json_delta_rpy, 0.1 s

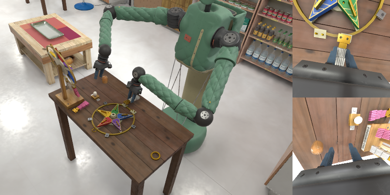R 743 -353 107, 29 -5 -96, 93 26 27, 47. L 672 -69 42, 29 0 -96, -3 -100 -1, 27. Base. Camera 1505 828 1159, -55 -50 -66, -72 69 8

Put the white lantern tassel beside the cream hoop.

{"left": {"position": {"x": 0.1, "y": -1.7, "z": -1.5}, "rotation": {"roll": 0.0, "pitch": 0.2, "yaw": 0.7}, "grip": 0.22}}
